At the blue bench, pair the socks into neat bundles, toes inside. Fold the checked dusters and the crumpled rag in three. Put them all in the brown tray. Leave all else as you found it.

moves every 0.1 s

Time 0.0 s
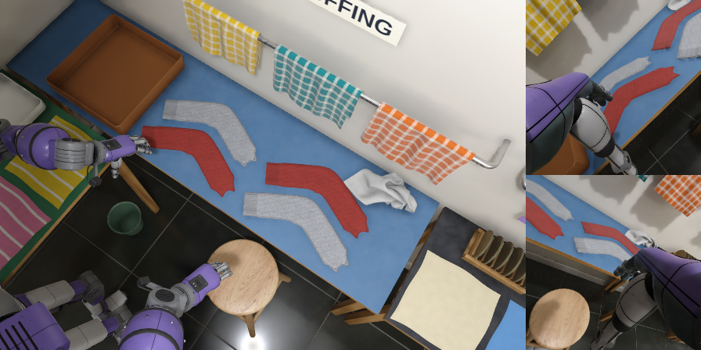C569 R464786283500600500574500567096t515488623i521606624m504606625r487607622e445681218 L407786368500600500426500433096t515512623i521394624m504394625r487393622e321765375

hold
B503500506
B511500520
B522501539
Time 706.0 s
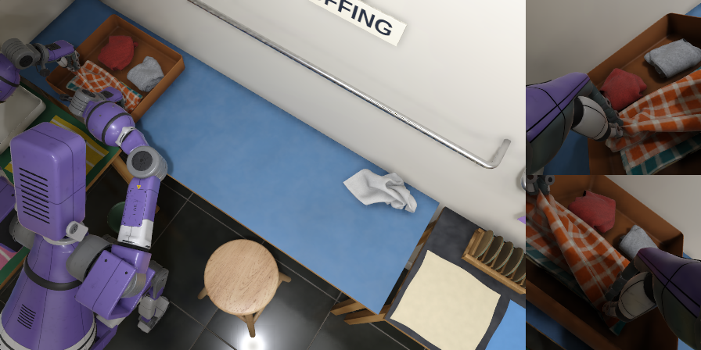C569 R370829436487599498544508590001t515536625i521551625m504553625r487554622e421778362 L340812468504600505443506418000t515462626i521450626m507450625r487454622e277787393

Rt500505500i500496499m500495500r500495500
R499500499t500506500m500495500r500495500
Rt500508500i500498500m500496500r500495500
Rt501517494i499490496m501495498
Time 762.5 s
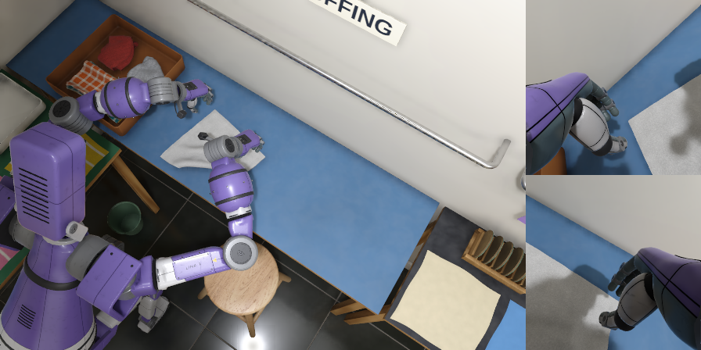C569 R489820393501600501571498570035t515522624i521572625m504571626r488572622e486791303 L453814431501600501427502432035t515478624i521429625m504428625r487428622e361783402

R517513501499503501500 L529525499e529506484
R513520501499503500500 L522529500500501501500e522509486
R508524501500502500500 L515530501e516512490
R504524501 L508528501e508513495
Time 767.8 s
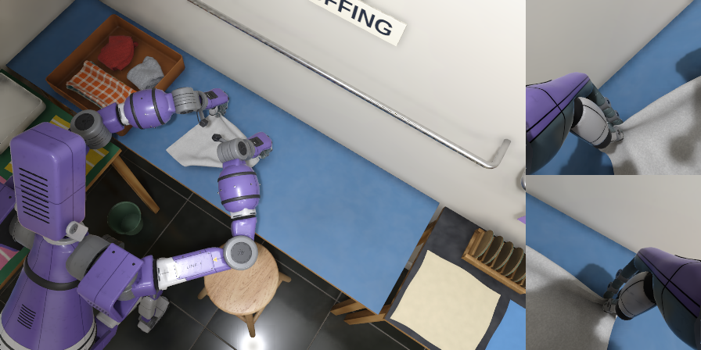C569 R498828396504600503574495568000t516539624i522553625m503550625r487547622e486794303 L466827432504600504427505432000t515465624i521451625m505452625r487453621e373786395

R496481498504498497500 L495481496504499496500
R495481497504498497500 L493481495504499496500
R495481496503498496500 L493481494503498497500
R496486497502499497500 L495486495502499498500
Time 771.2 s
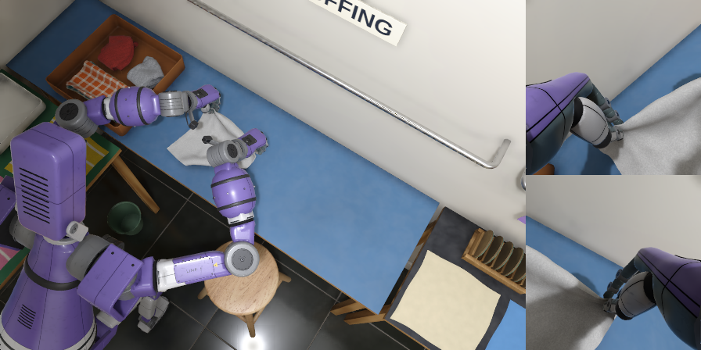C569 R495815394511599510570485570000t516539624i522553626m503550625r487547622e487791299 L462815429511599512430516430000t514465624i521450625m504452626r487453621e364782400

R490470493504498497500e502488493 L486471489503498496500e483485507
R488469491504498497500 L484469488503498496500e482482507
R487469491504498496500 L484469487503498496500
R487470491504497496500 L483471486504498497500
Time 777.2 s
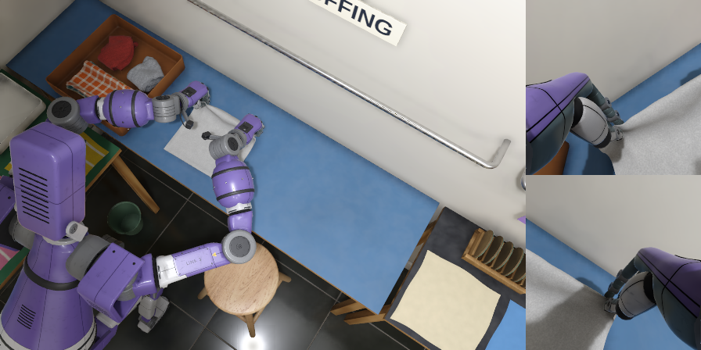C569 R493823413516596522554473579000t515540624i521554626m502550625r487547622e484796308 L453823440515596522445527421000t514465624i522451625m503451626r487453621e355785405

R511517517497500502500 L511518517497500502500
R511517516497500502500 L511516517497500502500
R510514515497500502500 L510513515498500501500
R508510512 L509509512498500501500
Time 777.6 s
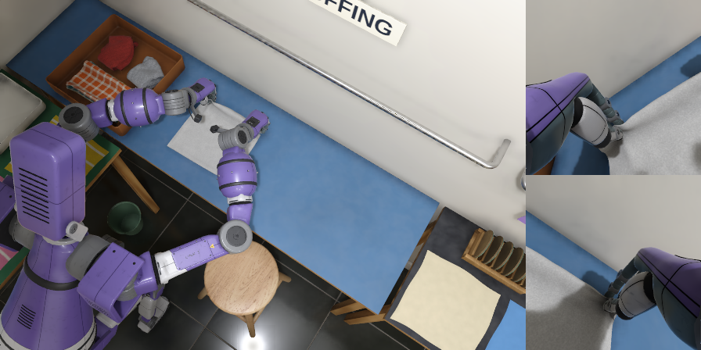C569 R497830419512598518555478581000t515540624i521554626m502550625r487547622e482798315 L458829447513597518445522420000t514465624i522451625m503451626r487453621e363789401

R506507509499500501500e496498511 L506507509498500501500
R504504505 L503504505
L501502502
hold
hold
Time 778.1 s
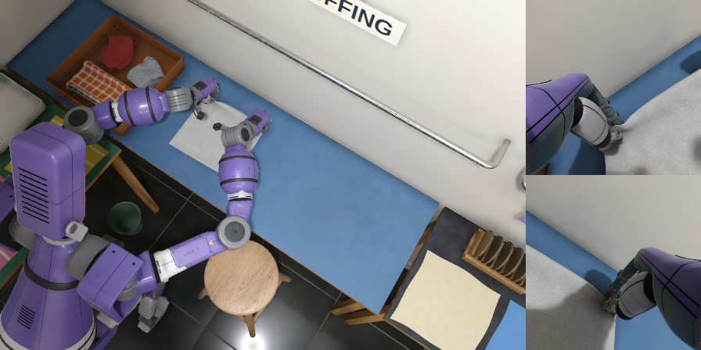C569 R499831421512598517555479581000t515540624i521554626m502550625r487547622e480797318 L459831449512598517444521420000t514465624i522451625m503452626r487453621e367789399

hold
R500500500499500500500t505536481m503490495 Lt506463482i497523488r500499500
R501499501t503525488i499486493m502497497r499505501 L500499501t504473489i498513494m502505496r500494501
R501499501499500501500t500502497i500503498m501510499r500511500 L501499502499500501500t502495497i500492500m501488500r500489501
R501499501499500501500t499486501i500514500m499519501r499520500 Lt501510500i500482500m500482499r499481501
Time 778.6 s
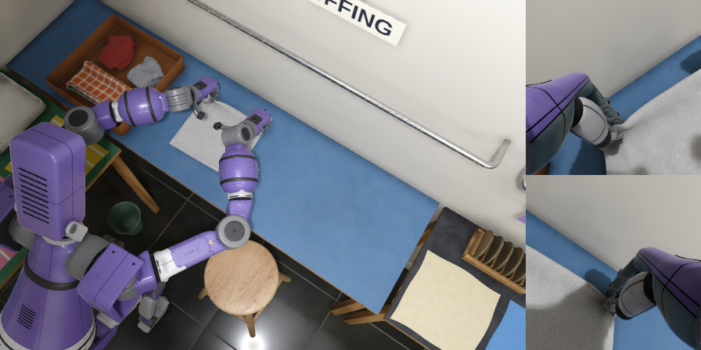C569 R499831421512598517555480581000t516540624i521555626m504552625r487550622e480797318 L459831449512598517444521419000t514465624i522450625m503450626r487450622e367789399

R501499502t499482501i500515500m500518501r500516500 L501499501499500501500t501513500i499481500m501485499r500486500
R501499502499500501500t499482501i500513500m500513501r501509499 L501499502t501516501i498482499m501487499r501492499
R501499502t500492500i500505500m500504500r501506500 L501499501499500501500t500507501i499493500m501494500r501493499
R501499501499500500500t500499500i500501500 L501499501t500501500i500499500m500497500
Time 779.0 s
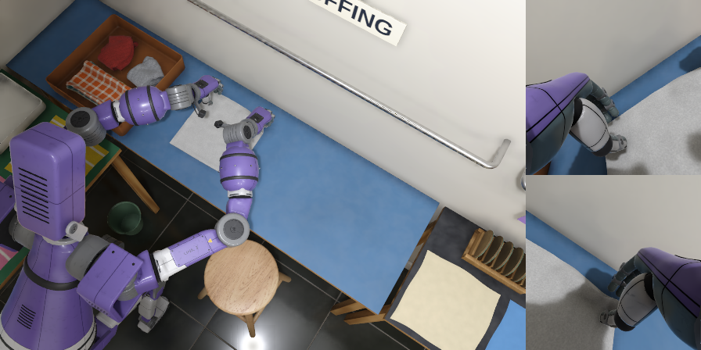C569 R499831422510598515556482581034t515522624i521571625m504571625r488568621e480796320 L459831450510598515444518419034t515478624i520428625m504430625r488434621e369789398

R501499501499500500500i500499500m500499500r500503500 L501499501
Rm500499500 L501499501
Ri500499500
hold
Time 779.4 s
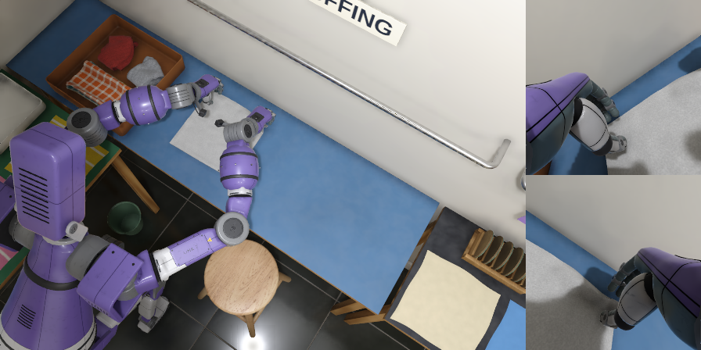C569 R500830422510598514556483581032t515524624i521570625m504570625r488570621e479796320 L460830450510598515444518419032t515477624i521430625m504430625r487429621e370789397

hold
R499494499499500501500 L499494499498499501500
R498488498498500502500 L498489497
R495485495498500502500 L497486494497500502500
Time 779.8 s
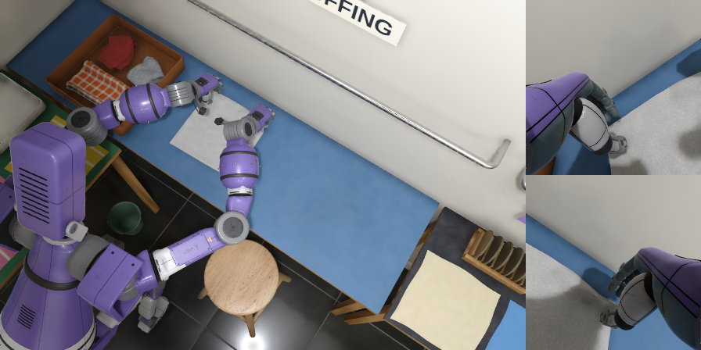C569 R499827422508599513556485582031t515524624i521570625m504570625r488571621e479795321 L459827449509599513445516418032t515477624i521430625m504430625r487429621e370787397

R493487492497500502500 L494488491497500502500
R492491488497500502500 L491490487497499502500
R491494485497499502500 L489494484497499502500e487492509
R488496482497499502500 L487495481497499502500
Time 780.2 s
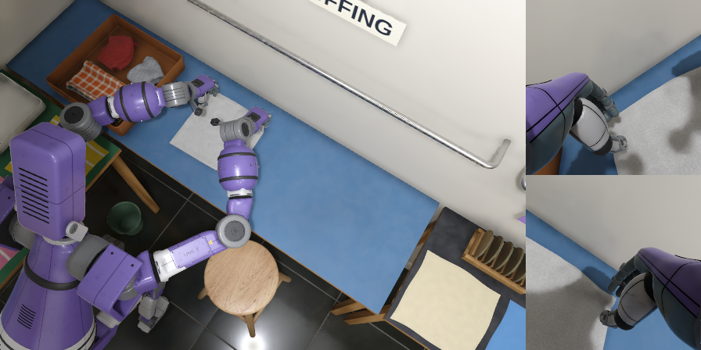C569 R495824416506599509556490582031t515524624i521570625m504570625r488571621e481793318 L455824443506599509445511417032t515477624i521430625m504430625r487429621e366784399

R487496480497499502500e507496485 L486496479497499502500
R487497480497499502500e507494483 L485497479497499502500
R487499479497499502500e506497485 L485498479497499502500
R487500480497499502500 L485500479497499502500
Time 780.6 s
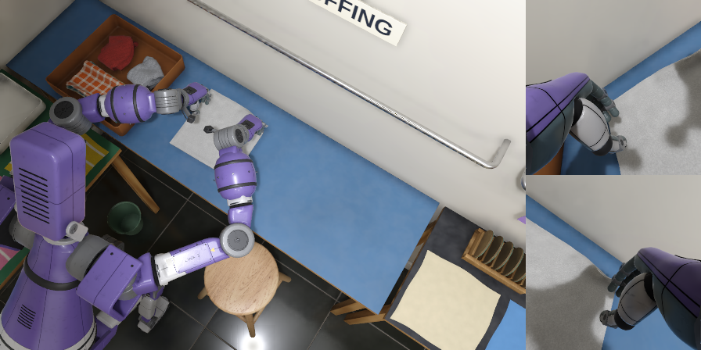C569 R490823408503600505555494583031t515524624i521570625m504570625r488571621e484792312 L449823434503600506446507416032t515477624i521430625m504430625r487429621e359783403

R487500480497499502500 L486501479497499502500
R487503480 L486503478497499502500
R487505479498499502500 L485505477497500502500
R488507481498499502500 L486507479497500501500
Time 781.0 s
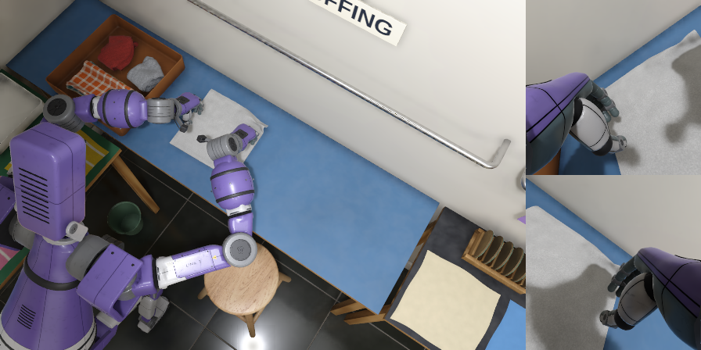C569 R485824400502600503554497584031t515524624i521570625m504570625r488571621e486793305 L443824426501600503447503415032t515477624i521430625m504430625r487429621e354783405

R489509484497499501500 L488509483497499501500
R492511488498499501500 L492511488
R495512493498499501500 L495512492499499502500
R498512496 L497512496499500501500e498502501
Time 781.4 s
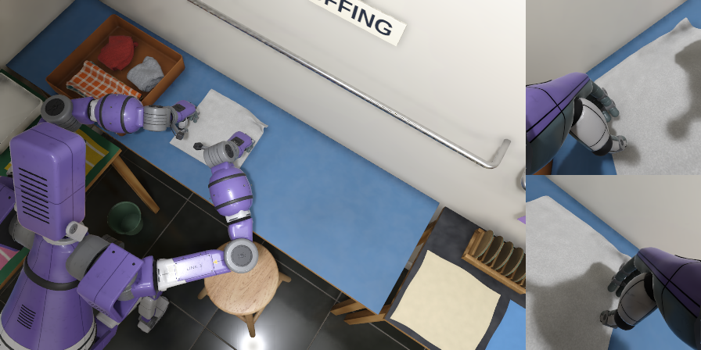C569 R481828395500600500553500585031t515524624i521570625m504570625r488571621e486794301 L439829420500600500448500415032t515477624i521430625m504430625r487429621e351785406

R498512498 L499512498
R499508499 L499507500
L500503499
hold
hold
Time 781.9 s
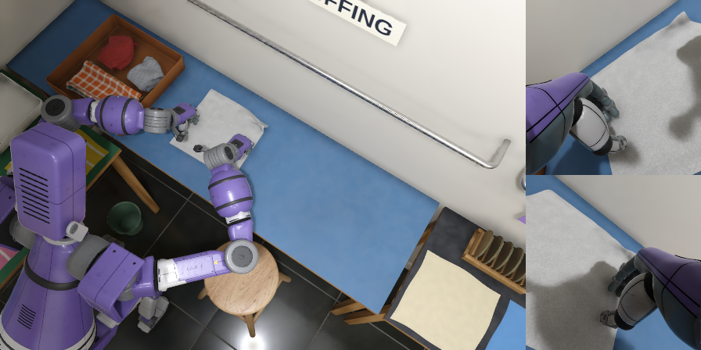C569 R481831394500600500553500585031t515524624i521570625m504570625r488571621e486796301 L439831420500600500447500415032t515477624i521430625m504430625r487429621e350786407

R501501501 L501501501
R502502502e500497500 L502502502
R502503503501500500500 L502503503
R502502502 L502503502
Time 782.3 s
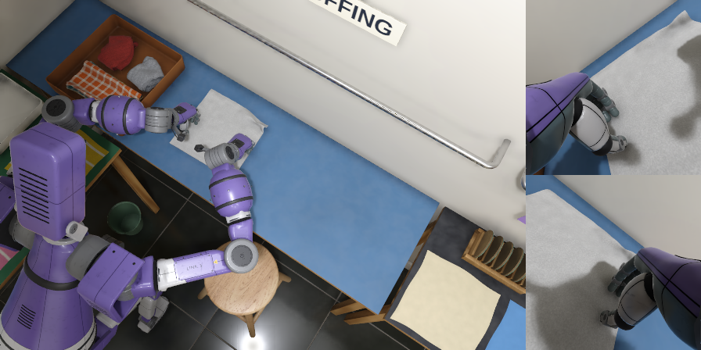C569 R481832395500600500553500585031t515524624i521570625m504570625r488571621e486795301 L440832421500600500448500415032t515477624i521430625m504430625r487429621e351786406

R501502501 L501503501
hold
hold
hold
R500501500
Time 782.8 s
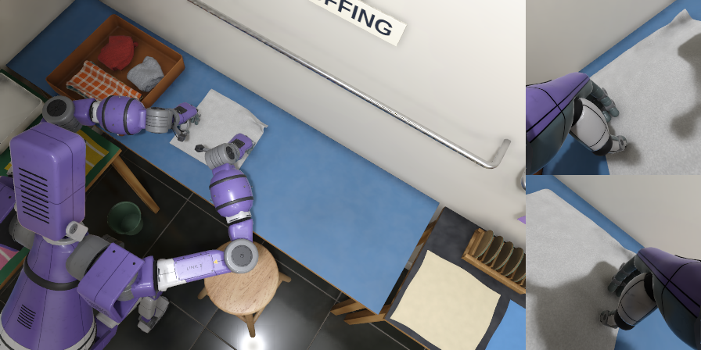C569 R482832395500600500553500585031t515524624i521570625m504570625r488571621e486795301 L440833421500600500447500415032t515477624i521430625m504430625r487429621e351787406

R500502500 L500501500
R500503500 L500503500
R500503500 L500504500
R500504500 L500503500
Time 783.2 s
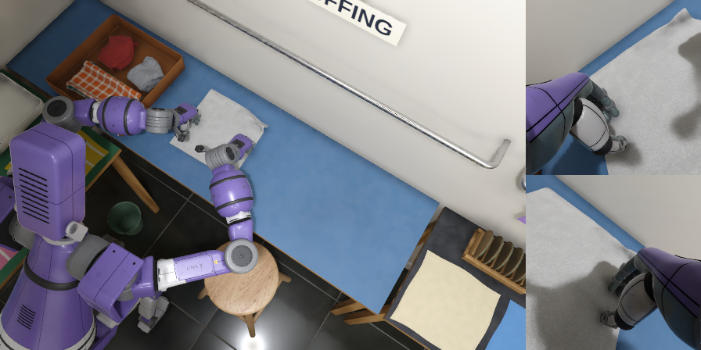C569 R482833395500600501553499585031t515524624i521570625m504570625r488571621e486796301 L440833421500600500447500415031t515477624i521430625m504430625r487429621e351787406

R500504500 L500504500
R500505500
L500503500500500501500
R500504500
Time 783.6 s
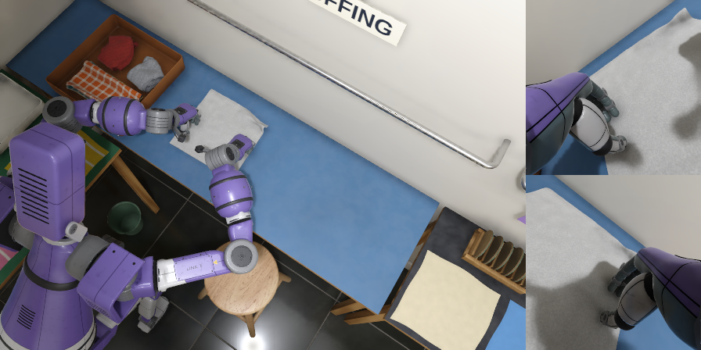C569 R482833395500600501553499585031t515524624i521570625m504570625r488571621e486796301 L440833421500600500447500415031t515477624i521430625m504430625r487429621e351787406

L500504500m499500501
hold
Lt500499501
hold
Rm501500500 Li500501500m500499500
hold
Rt500505500i500496500m500495500r500495500 Lt500493499i500505500m500505500r500504500
hold
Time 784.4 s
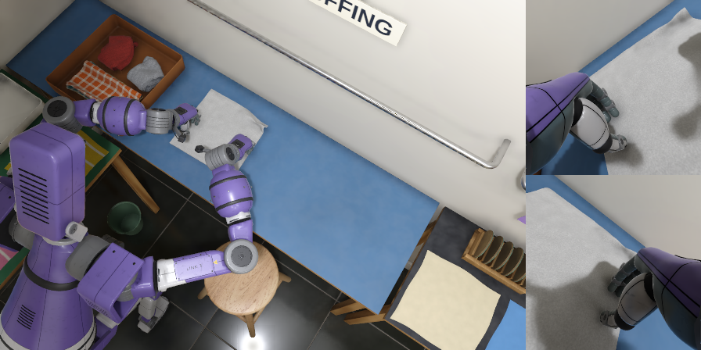C569 R482833395500600501553499585031t515524624i521570625m505570625r488570621e486796301 L440833421500600500447500415031t515476625i521430625m504430625r487429621e351787406

Rt500505500i500495500 L500503500i500505500r500504500
Rt500505500i500495500m500495500r500495500 Lt500495500i500505500m500505500r500504500
Rt500505500i500495500m500495500 Li500505500m500505500r500504500
Rt500505500i500495500m500495500r500495500 L500504500t500497500i500505500m500505500r500504500
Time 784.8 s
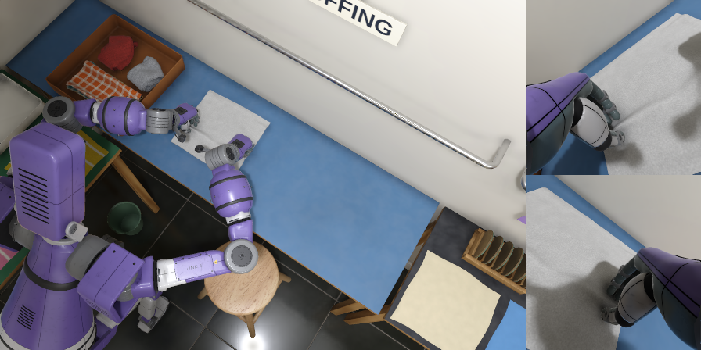C569 R481833395500600501553499585020t515529625i521563625m504563625r488563621e486796301 L440833421500600500447500415017t515469625i521437625m504438625r487436621e351787406

Rt500506500i500495500m500495500r500495500 Lt500495500i500505500m500505500r500504500
Rt500506500i500495500m500495500r500495500 Lt500495500i500505500m500505500r500504500
Rt500506500i500495500m500495500r500495500 Lt500495500i500506500m500505500r500504500
Rt500507499i500494500m500495500r500495500 Lt500495500i500506500m500505500r500504500
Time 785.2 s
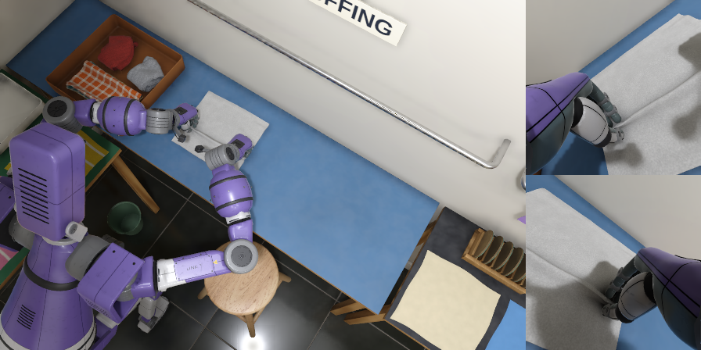C569 R481833395500600501553499585009t515534625i521558626m504557625r488557622e486796301 L440833421500600500447500415008t515465625i521442626m504443626r487440621e351787406

Rt500507499i500494500m500495500r500495500 Lt500494500i500507500m500506500r500504500
Rt500507499i500493499m500495500r500495500 Lt500494499i500507499m500506499r500504500
Ri500492499m500494500r500495500 L499504500t500492499i500509498m500507499r500504500
Rt500501499i500492498m500494499r500495500 Lt500496499i500505499m500507499r500505500
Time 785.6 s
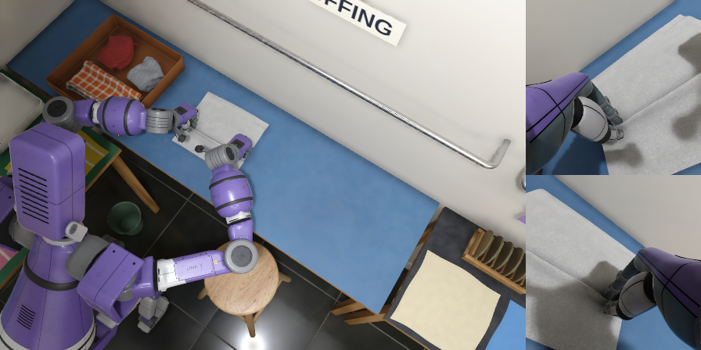C569 R481833396500600501553499585002t514537625i521554626m504553626r488551622e486796301 L440833421500600500447500415002t515463626i521446627m503447626r487445621e351787406

Rt501510497i499494498m500497498r500496500 L500503500t501482494i499512496m501505497r500508500
Rt503525491i498486494m501493496 L500504500t503467485i498520491m502509494
Rt505538482i498480490m501490494 Lt505457477i497526487m502512492
Rt506541479i498476488m501488494 Li497526487
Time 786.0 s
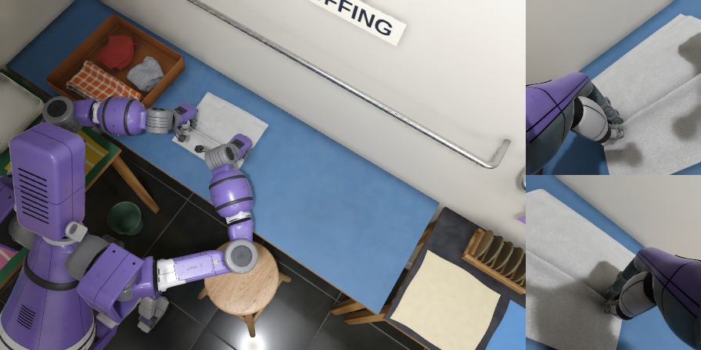C569 R481833395500600501553499585000t514538625i520553626m504552626r487547622e486796301 L440833421500600500447500415000t516462625i522447626m505448626r487453622e351787406

L500503500m500513493
hold
hold
L500504500
hold
R501504500
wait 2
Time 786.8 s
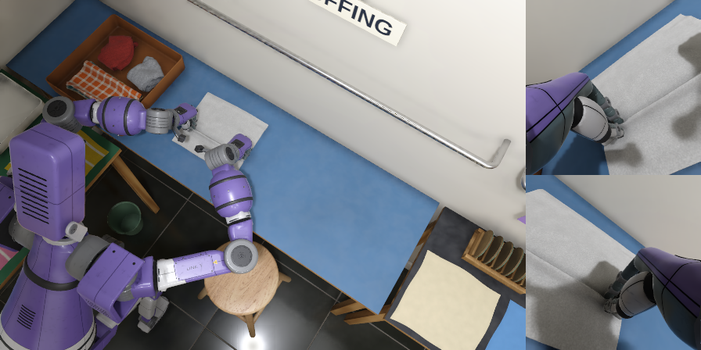C569 R481833396500600501553499585000t514539625i521553626m503551626r488547622e486796301 L440833421500600500447500415000t516462625i522447626m505449626r487453621e351787406

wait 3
R501505500 L500503500
hold
hold
R501500499 L500499500501500500500
R501495499500501499500 L500494500501501499500
R501488499502501498500t506539479 L500487500502501498500
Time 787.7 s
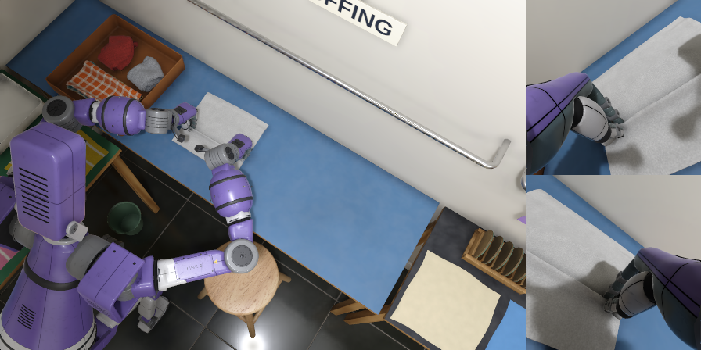C569 R482832395501600501553499585000t514540625i521553626m503551626r488547622e486796301 L440832421501600501447501415000t516462625i522447626m504449626r487453621e351787406

R500482500503501498500m502487493 L500481500503501498500
R500479500503501498500 L500479499504501498500
R499480500503501498500i497475488 L500480500504501497500
R499480500504500497500i497474488 L500480502504501497500
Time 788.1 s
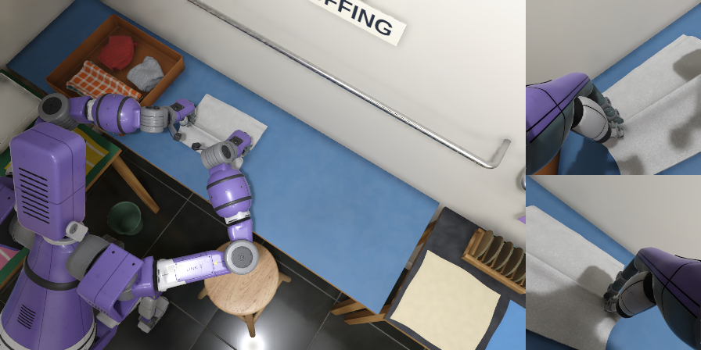C569 R481824395504600506554493584000t515540625i522553626m501550625r488547622e487794301 L440823421505600507446508416000t516462625i522447627m504449626r487453621e349784407

R500480500504500497500 L500480502504501498500
R501481500504501498500t505539479 L501481502503500498500
R500484500503501498500 L502484502503500498500e498491500
R500487500502500498500 L501488502503501498500e498491500
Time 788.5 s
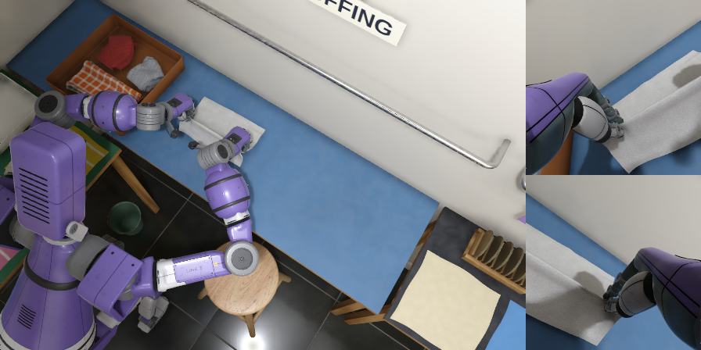C569 R482817396507599511555487583000t515540625i522552626m501550625r488547622e487792300 L441817422507599511446513417000t516462625i522447627m504449626r487453621e349781407

R500490500502500499500t505540478 L501490502
R500494500 L500494501
hold
hold
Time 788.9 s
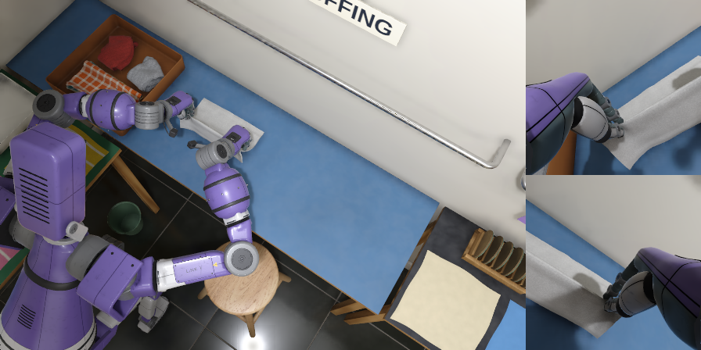C569 R482814396508599512554485583000t515540625i522552626m501550625r488547622e487791300 L441814423508599512445515418000t516461625i522447627m504449626r487453621e348779407

hold
hold
hold
hold
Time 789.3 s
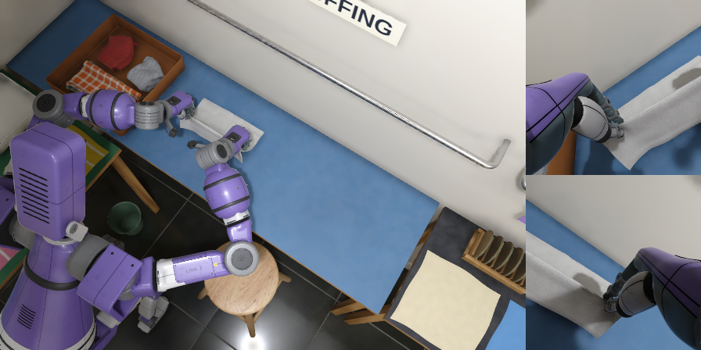C569 R482814396508599512554485583000t515540625i522552626m501550625r488547622e487791300 L441814423508599512445515418000t516461625i522447627m504449626r487453621e348779407

hold
hold
hold
hold
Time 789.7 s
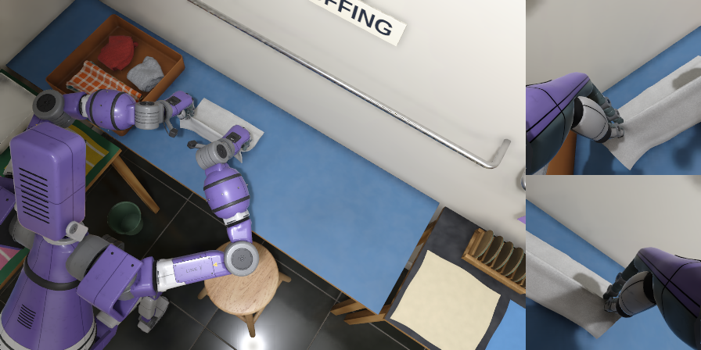C569 R482814396508599512554485583000t515540625i522552626m501550625r488547622e487791300 L441814423508599512445515418000t516461625i522447627m504449626r487453621e348779407

hold
hold
hold
hold
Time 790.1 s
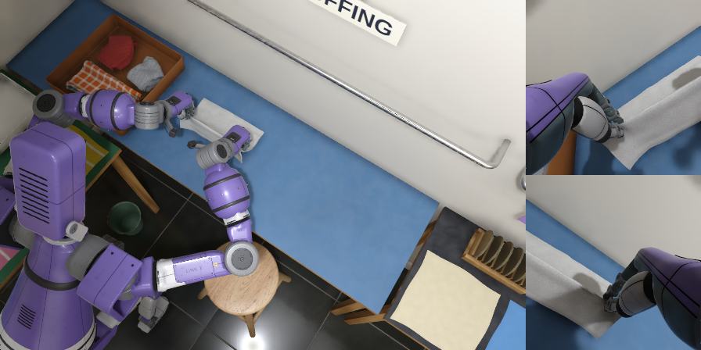C569 R482814396508599512554485583000t515540625i522552626m501550625r488547622e487791300 L441814423508599512445515418000t516461625i522447627m504449626r487453621e348779407

hold
hold
hold
hold
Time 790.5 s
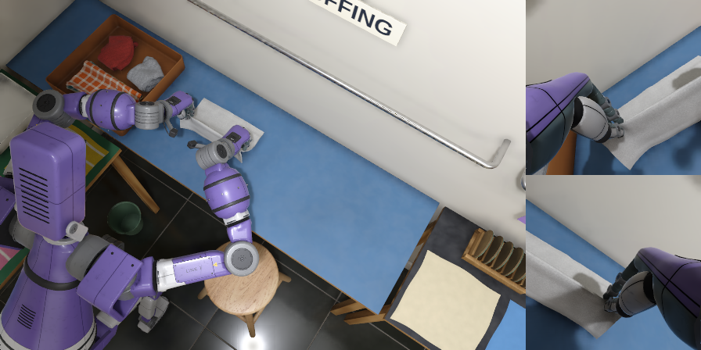C569 R482814396508599512554485583000t515540625i522552626m501550625r488547622e487791300 L441814423508599512445515418000t516461625i522447627m504449626r487453621e348779407

hold
hold
hold
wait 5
R501492501501500499500 L501492501502500499500
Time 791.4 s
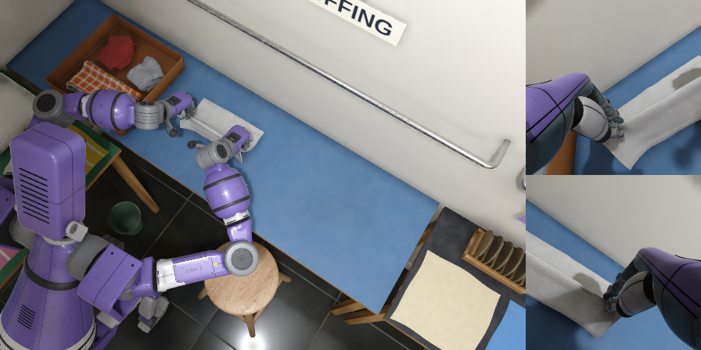C569 R482814396508599512554485583000t515540625i522552626m501550625r488547622e487791300 L441814423508599512445515418000t516461625i522447627m504449626r487453621e348779407

R502484502502501498500 L503484503503500498500
R501474502504501497500e500489502 L503475503504500497500
R500470502505501497500e500487501 L502470504504501497500
R499467502505501496500 L500467504505501497500
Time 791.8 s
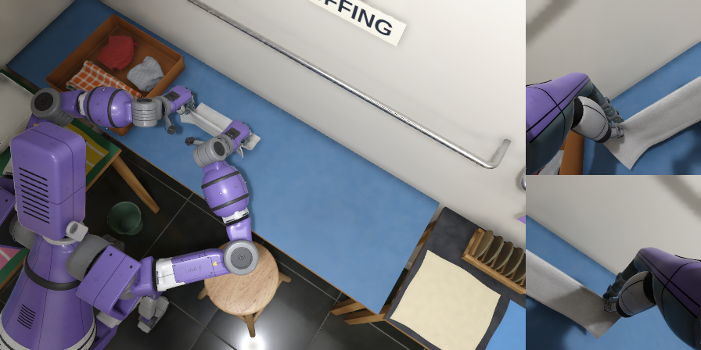C569 R482807397511598516555480581000t515540625i522552626m501550625r488547622e487787300 L442807424511598517446520419000t516461625i522447627m504449626r487453621e348775406

R498468502505501496500 L498468504505500497500
R496468503505500497500 L496469503505500497500
R494468503505499497500 L494468503505500497500
R491468503504499497500 L490469504504500497500e489486500
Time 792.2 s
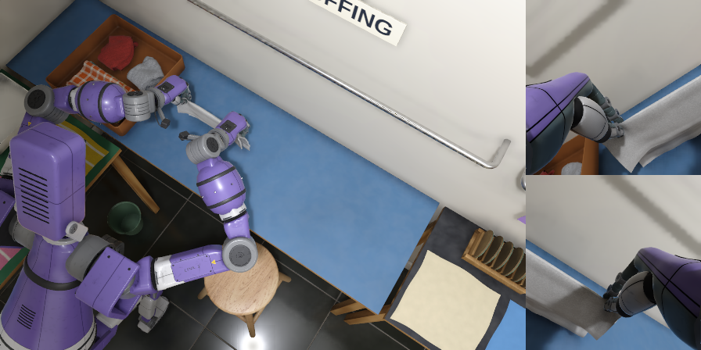C569 R481792398516596524554471579000t515540625i522552626m501550626r488547622e486783303 L441792426516596524446529421000t516461625i522446627m504449626r487453621e346770406

R486468504504499497500e499492505 L486468505504500497500e484484500
R482469505504499498500i496474487e496487512 L482469505504500497500
R479473506503499498500e495486514 L479472506504500498500
R478477508503498498500e494487515 L478478507503500498500
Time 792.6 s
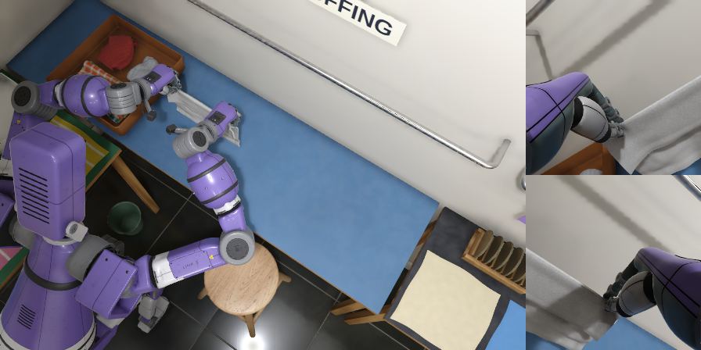C569 R474779400519594529552465578000t515541625i522553626m501550626r488547622e485778308 L434779428520594529447535423000t516461625i522446627m504449626r487453621e339765406

R478483508503498498500e494491514 L477483508503500498500
R477488509e493492516 L476488509
R475491511502499499500e491492519 L475490511501500499500
R472491513502498499500e489492522 L473491513501500499500
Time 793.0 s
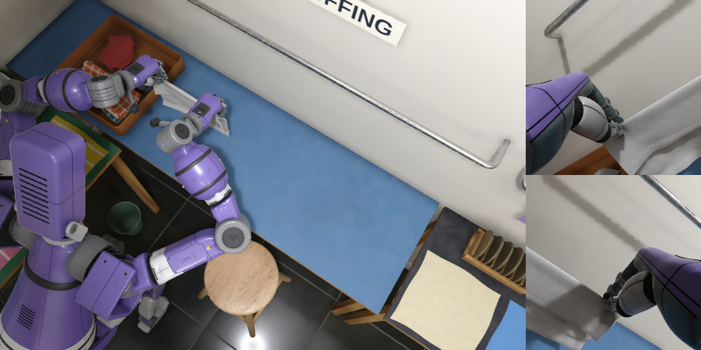C569 R466774403520592532549462578000t515541625i522553626m501550626r488547622e482774315 L426774431522592532448539424000t516461625i522446627m504448626r487453621e330764407

R471492514e488491522 L471492514
R470493514501499499500 L469493515501500500500
R468493515501499499500 L468493515501500499500
R468495515501498499500m504487493 L468496515501500499500
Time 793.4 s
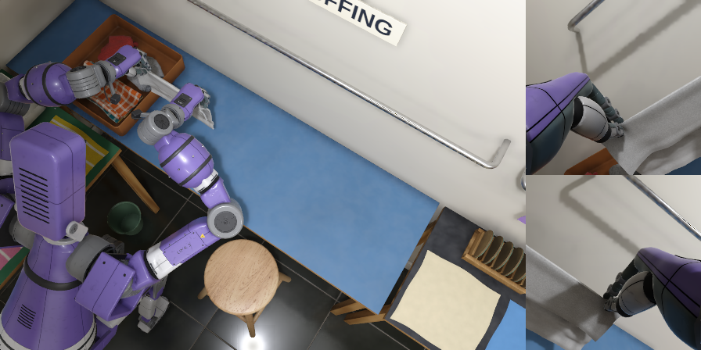C569 R454770409521592534547460578000t515541625i522553626m501550626r488547622e476771324 L413770437523591534448541425000t516461625i522446627m504448626r487453621e318766407

R468496515502498499500 L468497516e469504496
R468498515 L468498516501500500500
R469499515501499500500 L469498514501500499500
R470500515501498500500e482492518 L469499514
